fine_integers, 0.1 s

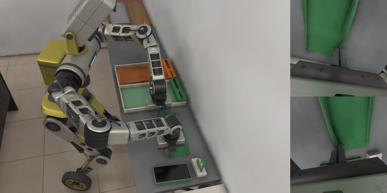R 521 -284 867, 5 2 -100, 94 34 6, 3. L 449 -93 865, 6 1 -100, -94 -34 -6, 2. Base. Camera 454 -880 1845, -7 68 -73, 99 16 6
52053,-28438,86744,17859,25466,715,274,44909,-9308,86535,-25385,17777,-670,222,0,0,0

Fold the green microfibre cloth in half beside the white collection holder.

52373,-28546,85842,17868,25469,657,0,45245,-8932,85935,-25342,17744,-481,0,10,10,6
